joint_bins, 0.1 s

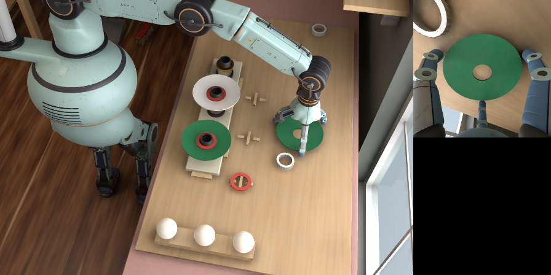R joints 95 81 35 8 64 -108, -101 -700 28, 0 0 -100, 99 16 0, 142, tips 0 -82 146, 73 42 145, -74 43 145. Torso joints 283. Base. Camera -1001 -625 1187, 57 14 -81, 23 -97 -1

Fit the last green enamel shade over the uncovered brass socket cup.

128 128 128 128 128 128 249 128 127 128 129 129 128 127 128 128 128 128 128 128
